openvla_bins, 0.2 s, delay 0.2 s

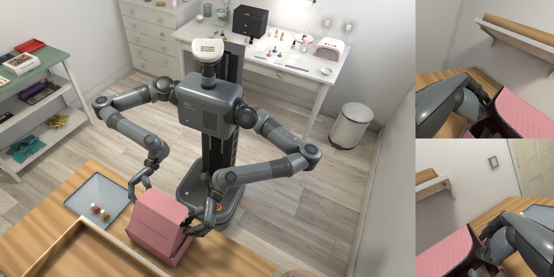R -254 242 1012, 23 95 -23, -97 19 -17, 15, tips 17 28 124, 25 62 126, 6 56 123, -14 58 120. L -74 320 940, -83 54 14, -35 -69 63, 5, tips 16 -34 124, 24 -57 126, 6 -53 124, -14 -57 120. Base. Camera 1047, 0 -68 -74

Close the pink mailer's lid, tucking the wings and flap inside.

130 125 130 128 128 128 159 128 119 128 128 133 128 128 138 128 127 139 128 128 128 128 128 128 128 0 128 129 129 128 128 128 128 128 128 128 128 128 128 128 128
